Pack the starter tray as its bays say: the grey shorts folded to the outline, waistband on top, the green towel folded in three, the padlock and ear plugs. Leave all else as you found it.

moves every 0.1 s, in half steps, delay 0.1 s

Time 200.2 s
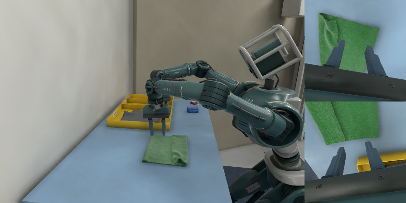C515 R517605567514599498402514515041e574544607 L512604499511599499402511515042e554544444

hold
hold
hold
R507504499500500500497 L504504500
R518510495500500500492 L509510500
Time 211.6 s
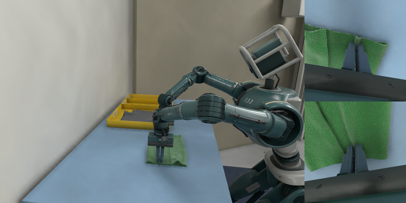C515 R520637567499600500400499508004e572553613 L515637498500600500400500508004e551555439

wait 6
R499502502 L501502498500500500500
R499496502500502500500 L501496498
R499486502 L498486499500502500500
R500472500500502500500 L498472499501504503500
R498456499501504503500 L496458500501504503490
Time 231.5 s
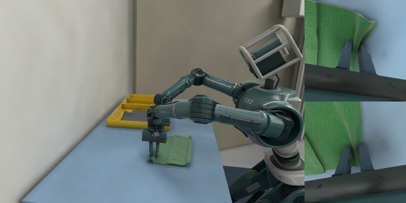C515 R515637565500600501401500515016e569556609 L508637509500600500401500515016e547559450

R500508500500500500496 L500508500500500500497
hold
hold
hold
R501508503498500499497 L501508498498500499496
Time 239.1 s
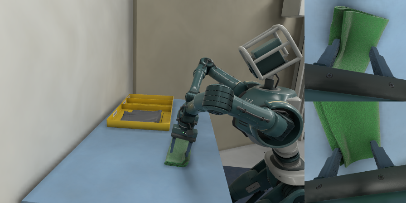C515 R547630560485599503402485515060e582541619 L537630505484599502402484515060e556546436

R509500500499500497500 L510500498500500496500
R517498497500500491500 L519498498499500493500
R524496496497500488500 L526494497497500488500
R524488496493498488500 L526488497495500487500
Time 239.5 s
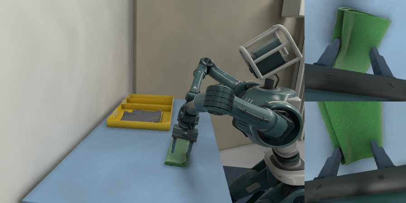C515 R549630559488599502402487515060e582541619 L539630504487599502402487515060e556546436

R520480496489498490497 L522482495490500489496
R512468497486500493500 L516468494484500492500
R508460497482500496500 L512458493480498495500e506466529
R505462498479500497500 L510462494479498497500
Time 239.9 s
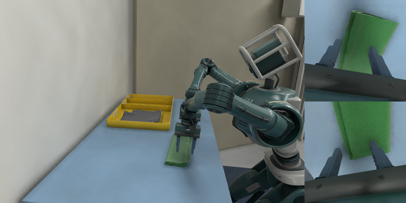C515 R553626558495600495401496515057e585542624 L544626503496600495401496515056e556544438

R502472496479500497496 L505472494479500499497
R498486495480500499500 L500486496479500501500
R495494496481500502500 L495494496479500501500
R495498497481498502500 L494500495479500503500
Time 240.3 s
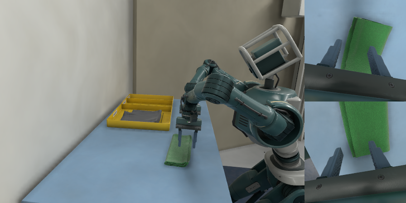C515 R553620558496598480401499516053e591545631 L545619502496598480401500515053e557538445

R490500497481500502497 L491500496480500504496
R486500498481500502500 L488500497480500504500
R483500499481500502500 L484500497480500504500
R480498499480500504500 L482500496479500503500
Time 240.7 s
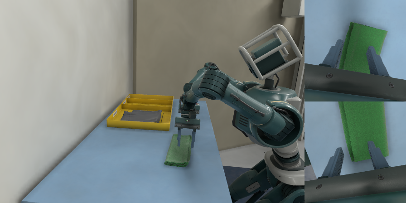C515 R552619557495594467401500515050e594550636 L543619501494594466401500515049e555537453

R480500499482500505497 L479500497479500503497
R480500499483500503500 L479502497483500503500
R482500500486500502500 L481502498486500502500e499500530
R487502500491500500500 L487502498490500502500e501498525
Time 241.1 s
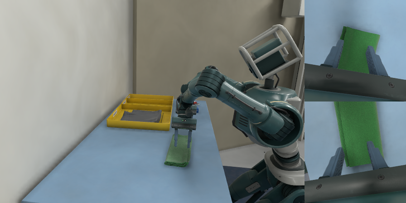C515 R548619557493589455401499515047e596555640 L539619500493588452401500515046e554538461

R491500500495500502500e502500501 L491500500495500502500
L496500500497500501500
R500500500 L498500499
hold
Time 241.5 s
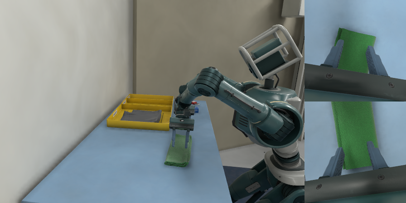C515 R546619557492587451401499515047e597557641 L537620500492585448401500515046e554537465

hold
R500506500 L500506500
R498514499 L500514500
R498524499 L498524499
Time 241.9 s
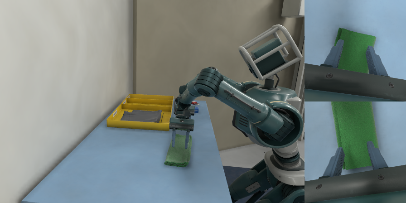C515 R546620557492587451401499515047e596557641 L537620500492585448401500515046e554538465

R498528499 L498528499
R498532499499500497500 L498532499
R498532499 L498532499
R499532497 L498532499
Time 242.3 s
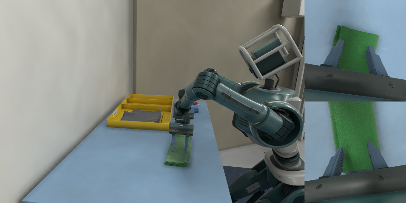C515 R545626557493587450401500515047e595559641 L536626500492585448401500515046e552541466

R499530497 L498530499
R498524499 L498526499
R499518502 L498518499
R500510500
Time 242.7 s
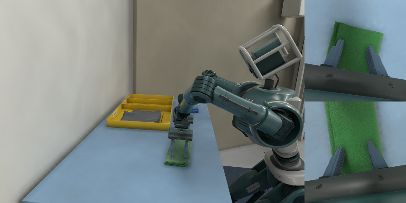C515 R545632556493587450401500515047e593562640 L536632500492585448401500515046e550544467

L499502502
hold
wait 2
R500502500 L499502497
R501504498 L499504497
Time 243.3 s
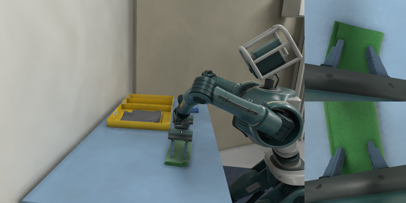C515 R545633556493587450401500515047e593562640 L536633500492585448401500515046e550545467

R499506497 L499506497
R499506497
R499506497 L499504497
hold
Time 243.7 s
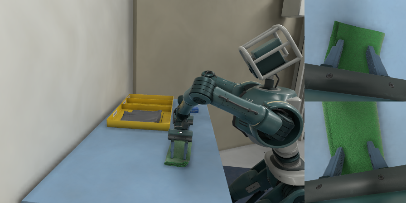C515 R545634556493587450401500515047e592563640 L536634499492585448401500515046e550546467

L501504498
R499504497 L501504498
L499506497
R501504498500500500492 L499506497500500500493
R501504498
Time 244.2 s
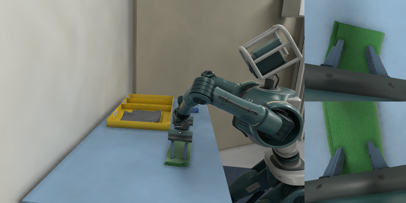C515 R545634556493587450401500515047e592563639 L536634499492585448401500515046e550546467

hold
R498504499500500500503
R499506497500500500497 L500506496500500500497
hold
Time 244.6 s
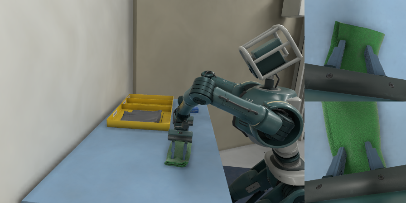C515 R545634555492586450401500515039e592563639 L536634499492585448401500515040e550546467

hold
hold
R500506500501500498496 L501506498500500500495
hold
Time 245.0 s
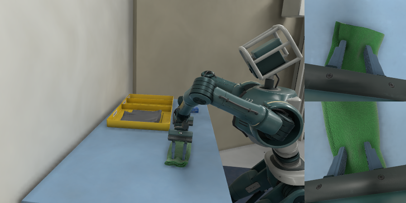C515 R545635555492586450401500515036e592563639 L536634499491585448401499515037e550546467

hold
hold
R501508498500500500495 L499506497501500498496
hold
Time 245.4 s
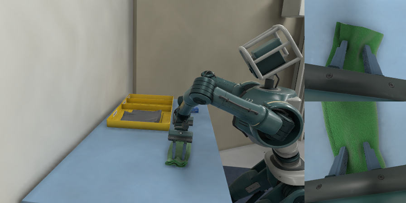C515 R545635555492586450401500515029e591563639 L536634499491585448401499515029e550546467

R502506501501500498496 L501506498500500500495
hold
R500508500501500498495 L501506498498500499495
hold
